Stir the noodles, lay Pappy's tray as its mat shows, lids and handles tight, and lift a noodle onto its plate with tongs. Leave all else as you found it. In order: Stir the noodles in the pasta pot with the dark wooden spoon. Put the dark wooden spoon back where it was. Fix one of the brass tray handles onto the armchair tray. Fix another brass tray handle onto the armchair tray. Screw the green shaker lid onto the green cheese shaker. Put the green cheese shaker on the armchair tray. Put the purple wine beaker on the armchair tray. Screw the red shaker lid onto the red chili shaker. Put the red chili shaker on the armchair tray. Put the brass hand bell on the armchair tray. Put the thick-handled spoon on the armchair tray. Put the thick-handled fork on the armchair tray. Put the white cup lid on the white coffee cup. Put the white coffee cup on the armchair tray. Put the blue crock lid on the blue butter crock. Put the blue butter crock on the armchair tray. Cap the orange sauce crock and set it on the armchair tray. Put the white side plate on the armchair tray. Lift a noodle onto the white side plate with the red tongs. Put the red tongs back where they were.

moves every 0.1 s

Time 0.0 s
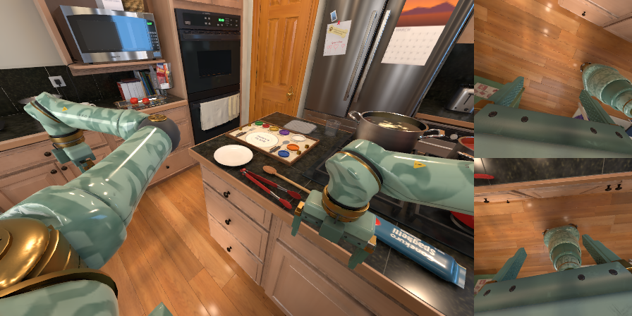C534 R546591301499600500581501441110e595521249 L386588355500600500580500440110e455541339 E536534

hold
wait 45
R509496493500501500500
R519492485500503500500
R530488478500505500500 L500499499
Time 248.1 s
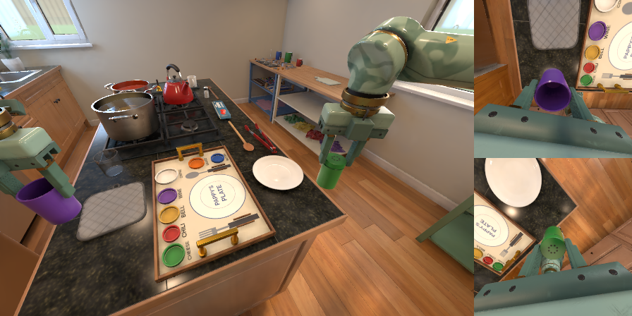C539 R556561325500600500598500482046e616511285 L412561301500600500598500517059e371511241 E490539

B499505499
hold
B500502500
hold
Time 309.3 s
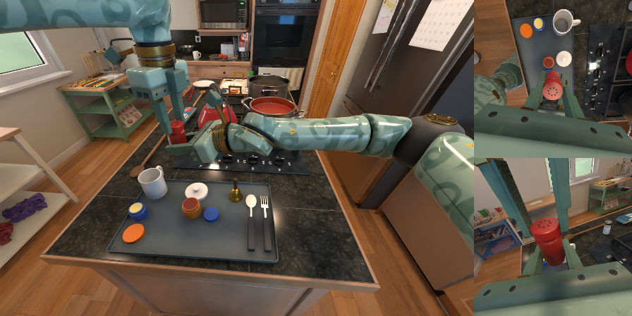C539 R460557338409530528530499596037e581538311 L465546337500600500542500591037e421495279 E490539

L500502500501543500500
L500502500500553500500
L500502500500555500500
L500502499500556500500
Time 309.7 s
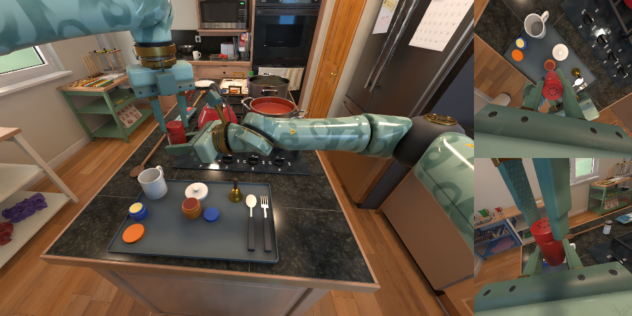C539 R459557338409530528530500596037e581538311 L465546337500600500593500538037e419501282 E490539

L500502499500556500500
L499502499500556500500
L499502500500556500500
L499502500500556500500
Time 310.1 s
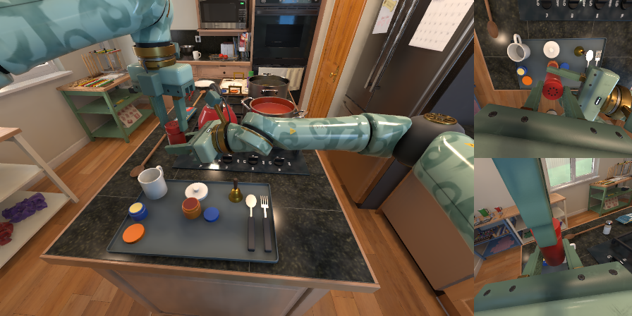C539 R459556338409530528529500596037e581538311 L465545337501600500592499460037e417508285 E490539

L499502499500556501500e500522508
L499502499500556501500
L499502500500556501500e502514505
L499502500500556501500e502503502
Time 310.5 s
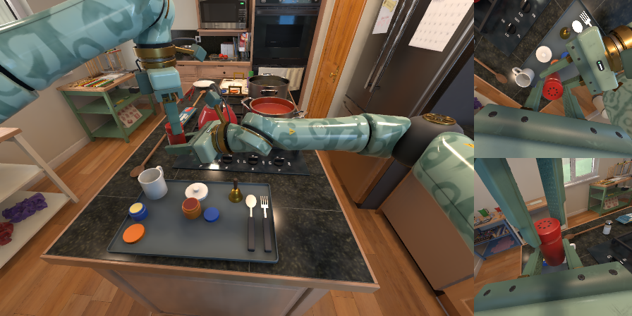C539 R459557338409530528530500596037e581538312 L466546337501600500544499410037e418516287 E490539

L499502500500556501500e500503500
L498502500500556501500e500502500
L498501500501556501500e498500499
L498501500501556501500e499501500
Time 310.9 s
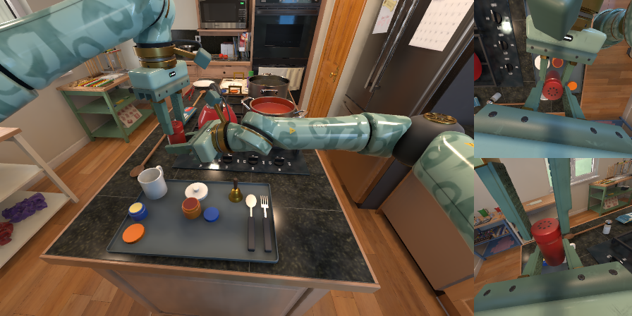C539 R459556338409530528530500595037e581538311 L466546337501600500457500410037e418515287 E490539

L498501500500556501500e500501500
L499501500500555501500e501499500
L499501500500556500500e499499499
L498502500500556500500e499501500
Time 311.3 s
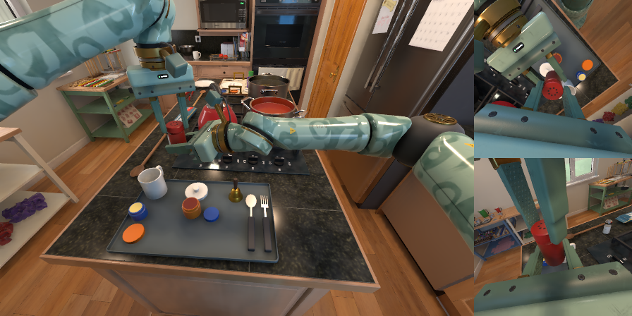C539 R459556338409530528530501595037e581538311 L466546337501600499405501468037e418515287 E490539

L498500501501552500500e500501501
L499501500501534501500
hold
L499502500500503501500
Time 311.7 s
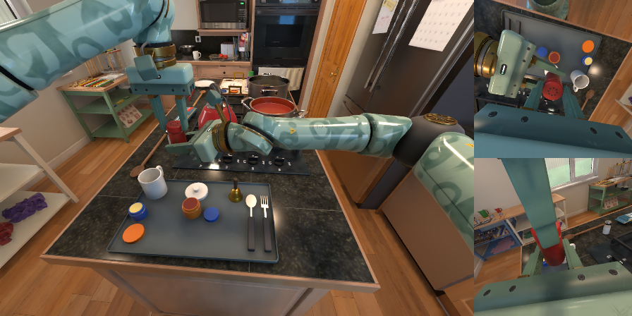C539 R459556338409530529530500595037e581538312 L465545337501600500400501507037e417516287 E490539

hold
hold
L499501501501521501500e501501501
L499501500501542501500e501500501
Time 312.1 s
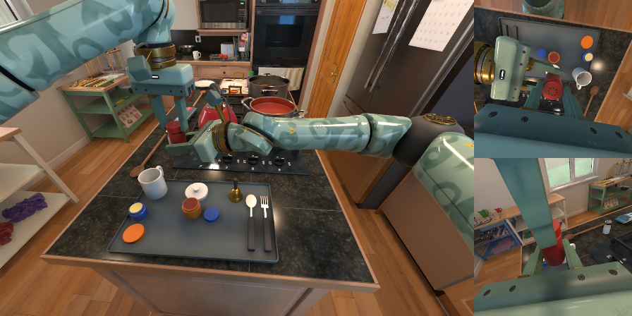C539 R459556338409530529530500595037e581538312 L465546337501600500404501526037e418516287 E490539

L499501500500551501500e501499500
L499501500500552501500e501499500
L499500501501553501500e500501500
L500502500501554501500
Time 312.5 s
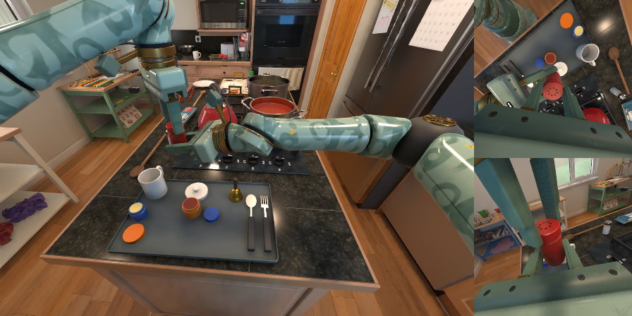C539 R460557338409529529530500595037e581539312 L465546337501600500447501585037e418516287 E490539

L500500500501553501500
L500502500500550500500
L500501500500534500500
hold
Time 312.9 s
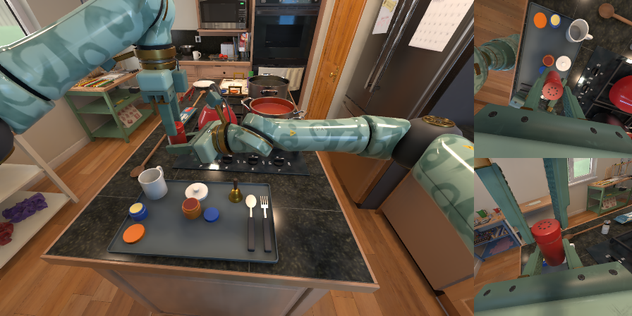C539 R460557338409530530531500595037e581539311 L465546337501600500499500600038e419521289 E490539

hold
hold
L500501500500502500512
L500501500
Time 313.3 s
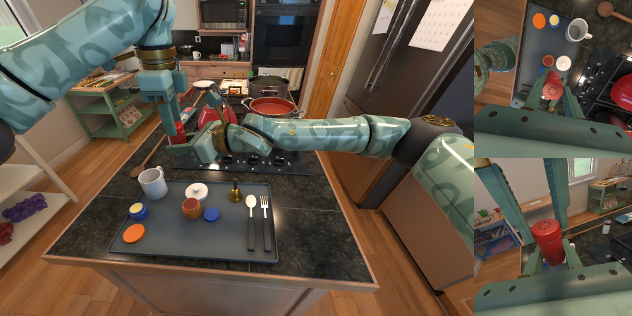C539 R459557338409530529531500595037e581539311 L465546337501600500500500600037e419521289 E490539

hold
hold
hold
hold
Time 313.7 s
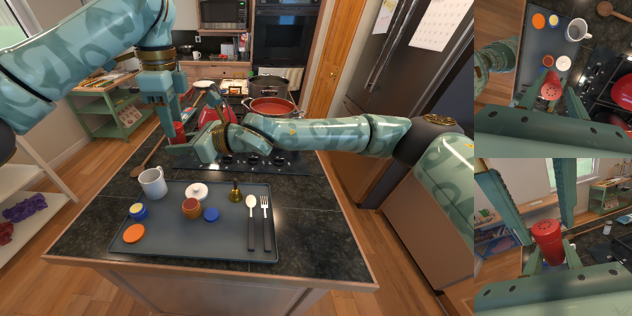C539 R459557338409530528529500596037e581538311 L465547337500600500501500600049e419522289 E490539

hold
hold
L500499499500491500500
L500499499500472500500
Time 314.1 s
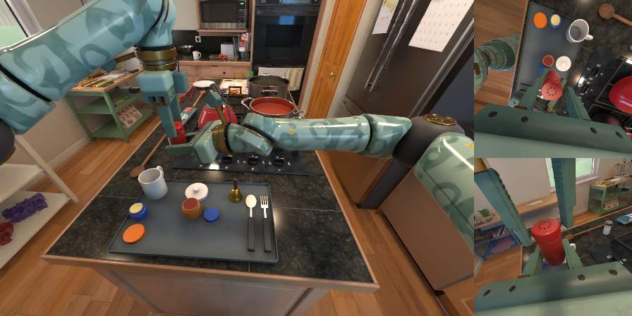C539 R459557338409530528529500596037e581538311 L465547337500600500492500600049e419521289 E490539

L500498499501457501500
L500498499501451501500
L500499499500450500500
L500499499500451499500
